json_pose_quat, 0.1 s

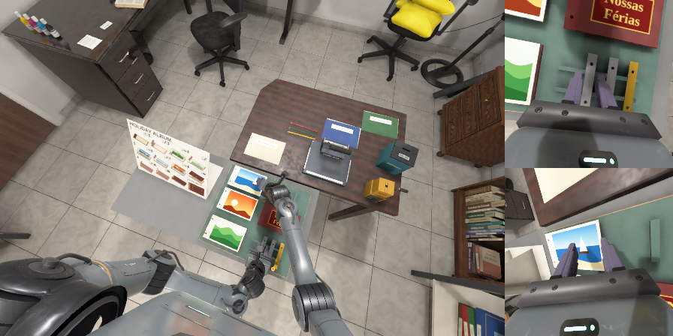R 488 67 69, 37 40 -84, -2 -90 -43, 44. L 203 -31 35, 56 -1 -83, -1 -100 0, 27. Base. Camera 212 20 979, 34 13 -93, 35 -94 0
{"right": {"position": [0.488, 0.067, 0.069], "rotation": [0.217, -0.958, 0.053, -0.183], "gripper": 0.044}, "left": {"position": [0.203, -0.031, 0.035], "rotation": [0.001, 0.956, -0.006, 0.293], "gripper": 0.027}, "base": [0.000, 0.000, 0.000]}

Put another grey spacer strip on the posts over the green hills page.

{"left": {"position": [0.202, -0.031, 0.036], "rotation": [0.001, 0.956, -0.007, 0.293], "gripper": 0.000}}
